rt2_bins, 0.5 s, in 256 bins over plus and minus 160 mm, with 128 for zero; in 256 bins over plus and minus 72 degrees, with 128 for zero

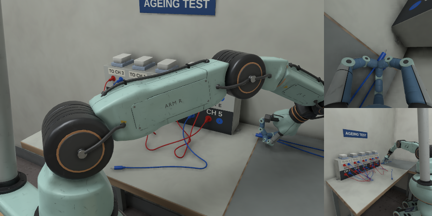R 602 -171 21, 10 61 -79, 92 25 31, 1, tips 0 -9 132, 6 3 130, -7 7 132. Base. Camera -275 -399 546, 71 56 -43, 61 -79 -3

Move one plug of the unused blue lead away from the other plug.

0 76 114 132 128 127 158 255 128 129 127 127 127 128 129 127 127 128 128 128
